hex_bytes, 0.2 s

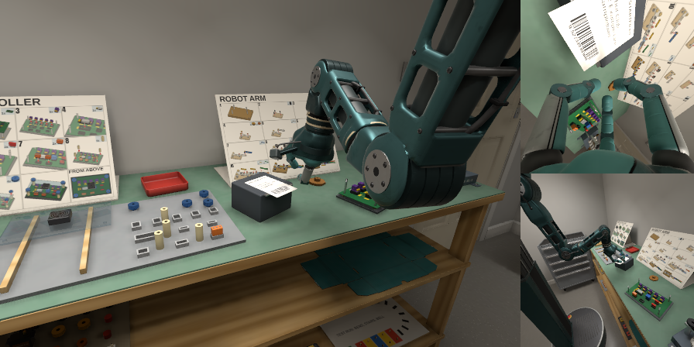R 111 245 669, -7 75 66, 12 -65 75, 23, tips 0 -20 152, 17 10 152, -17 10 152. Base. Camera 365, 1 36 93, 100 -3 0

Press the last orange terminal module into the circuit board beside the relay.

A465E171E9BC7B8C19D83800800800800800800800800800800800800
